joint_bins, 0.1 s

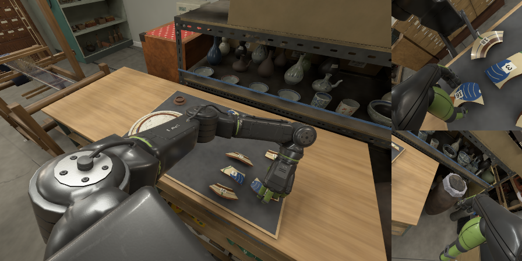R joints 46 93 -4 129 96 -92 39, 333 -354 362, 0 0 -100, 100 0 0, 96, tips 15 -12 123, 21 106 124, 4 106 125, -13 107 122, -28 104 102. L joints 68 17 -80 68 102 -101 -116, 429 72 33, 1 -1 -100, 97 22 1, 48, tips 15 -15 124, 24 -78 125, 6 -78 125, -10 -40 66, -22 -39 60. Torso joints 421. Base. Head 46 46. Camera 79 55 592, 49 50 -72, 71 -70 0

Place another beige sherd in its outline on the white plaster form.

128 128 128 128 128 128 128 255 128 128 128 128 128 128 128 128 128 128 128 128 128 128 128 128 128 128 128 128 128 128 109 128 123 128 128 131 128 128 131 128 128 128 127 129 128 127 128 128 128 128 128 128
